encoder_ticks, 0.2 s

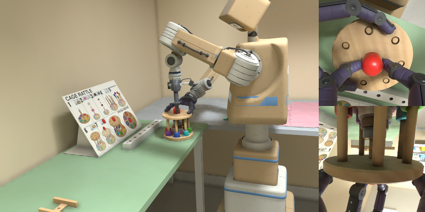R joints 80 40 -116 113 12 4 -24, 367 11 126, 16 96 -23, -99 16 -1, 106, tips 0 -61 146, 0 61 147. L joints 119 -7 -108 85 -71 28 116, 367 23 138, 0 0 -100, -38 92 0, 27, tips 0 22 145, 0 -21 146. Torso joints 447. Base. Camera -115 1278 495, 40 -88 -24, -91 -40 -7
2956,2500,731,3337,2184,2097,1778,106,0,-61,146,0,61,147,3399,1965,822,3018,1243,2366,3363,27,0,22,145,0,-21,146,447,0,0,2048

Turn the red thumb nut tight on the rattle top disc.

2952,2494,724,3329,2173,2090,1775,91,0,-59,147,0,57,147,3415,1960,800,3021,1270,2383,3202,12,0,-5,132,0,17,124,446,0,0,2048
